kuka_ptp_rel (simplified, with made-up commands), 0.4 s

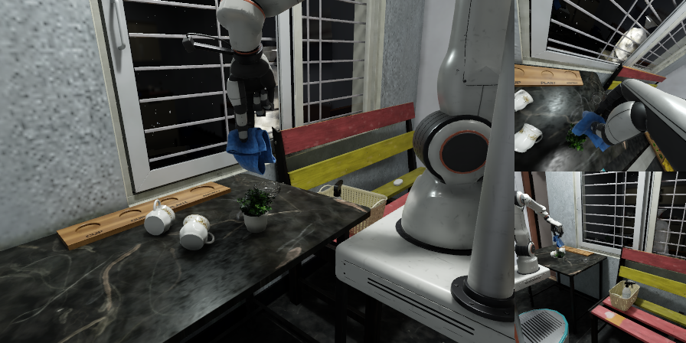R joints -36 -10 119 -61 80 69, 479 153 571, -1 1 -100, 75 -67 -1, 5, tips 25 55 175, 34 82 178, 8 79 177, -14 61 80, -31 59 72. Torso joints 435. Base. Camera -154 637 716, 74 -60 -29, -64 -76 -6

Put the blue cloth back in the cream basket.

PTP_REL {A1 15.41, A2 -5.55, A3 4.33, A4 2.53, A5 -6.07, A6 -6.61}
GRIP(0.0)
